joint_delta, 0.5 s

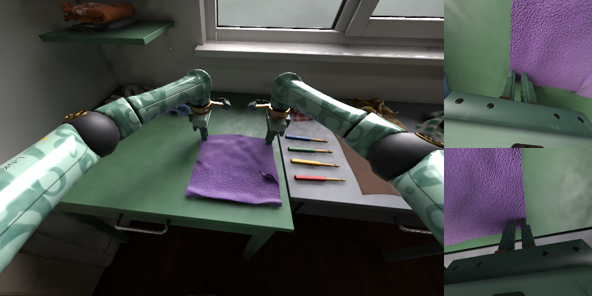R joints 93 16 -75 59 109 -112 -13, 665 -137 774, 1 0 -100, 100 -1 1, 12. L joints 95 13 -78 56 110 -109 -13, 667 113 774, 1 -1 -100, -100 0 -1, 12. Torso joints 170. Base. Head 5 48. Camera 225 7 1199, 67 6 -74, 9 -100 0

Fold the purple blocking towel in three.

R496505499511498503505488 L495504498510497504504494 B500500500
